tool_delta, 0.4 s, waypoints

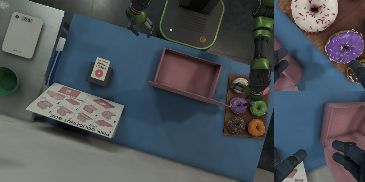R 31 1145 318, 28 83 -48, 93 -37 -10, 43, tips 0 -30 145, 12 29 147, -12 29 146. L 543 1277 17, -19 98 -11, 62 3 -78, 104, tips 0 61 146, 12 -60 147, -12 -60 147. Base. Camera 1377, 0 100 3, 100 0 0

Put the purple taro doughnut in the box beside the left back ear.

R500501501500500500501t500500500i500500500m500500500 L510561516497501502502t500501500i500499500m500499500 B500500500
